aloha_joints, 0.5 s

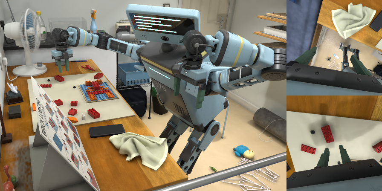R joints 130 68 -86 86 -86 105 -81, 505 -488 84, -1 1 -100, -99 -15 1, 33. L joints 37 121 22 116 131 -100 34, 333 384 227, 0 0 -100, 0 -100 0, 110. Torso joints 379. Base. Camera 973 1022 645, -52 -74 -42, -83 55 5
[0.645, 2.109, 0.379, 2.026, 2.292, -1.745, 0.590, 1.00, 2.277, 1.195, -1.498, 1.493, -1.507, 1.840, -1.409, 0.30, 0.379, 0.000, 0.000, 0.000]

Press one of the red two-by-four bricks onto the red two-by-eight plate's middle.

[0.644, 2.109, 0.378, 2.027, 2.292, -1.744, 0.590, 1.00, 2.261, 1.173, -1.561, 1.338, -1.539, 1.762, -1.615, 0.30, 0.379, 0.000, 0.000, 0.000]
